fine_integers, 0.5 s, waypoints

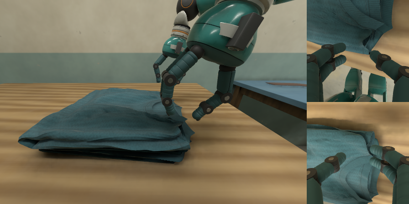R 546 -234 107, 9 23 -97, -32 -92 -25, 39, tips 0 -29 145, 12 28 146, -12 27 146. L 321 -152 109, 13 30 -95, -31 -89 -33, 39, tips 0 29 145, 12 -27 147, -12 -27 146. Base. Head -22 24. Camera 186 -35 197, 85 -34 -41, -38 -93 0
54585,-23419,10676,-28564,4803,-678,3924,0,-2872,14513,1151,2779,14635,-1152,2745,14636,32091,-15185,10937,-27762,4797,-1164,3908,0,2873,14538,1151,-2750,14653,-1152,-2741,14640,0,0,0,-3848,4195

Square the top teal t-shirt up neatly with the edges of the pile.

54628,-23106,9443,-28395,4774,-729,3932,0,-2873,14543,1151,2795,14625,-1152,2712,14659,32231,-14810,9738,-27507,4755,-1234,3878,0,2848,14570,1151,-2718,14676,-1152,-2716,14678,4,14,0,-3850,4192
